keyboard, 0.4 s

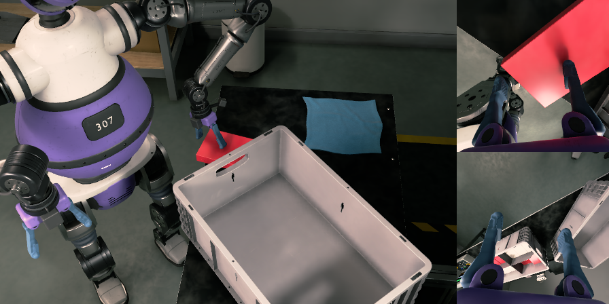R -387 901 564, 0 100 0, 80 0 61, 100. L -132 1365 1225, 17 97 -14, 75 -23 -63, 100. Camera 1396, -4 76 65, 100 5 0

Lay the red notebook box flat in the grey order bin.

L> a34 s16 e8
